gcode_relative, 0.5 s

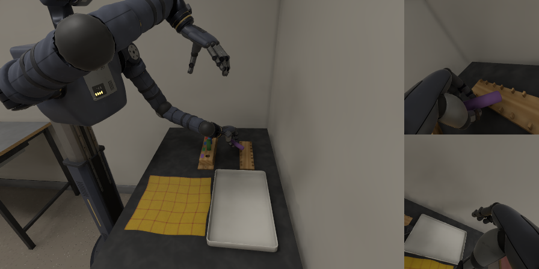R 506 54 524, 0 0 -100, 100 0 0, 96, tips 15 -12 123, 21 106 124, 4 106 125, -13 107 122, -28 104 102. L 540 340 80, 26 25 -93, -36 -87 -34, 9, tips 15 -30 124, 16 -61 126, 7 -45 63, -10 -42 56, -22 -42 51. Camera 714 -588 685, -31 81 -50, 95 32 -7

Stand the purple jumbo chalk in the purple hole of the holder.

T1 G91 G1 X0.0 Y-0.1 Z0.0
T2 G91 G1 X-35.5 Y-30.0 Z21.3 A16.7 B17.2 C-25.8 S0.0
T2 M100 (thumb) -0.9 6.8 2.8
T2 M100 (index) -1.3 -6.6 2.5
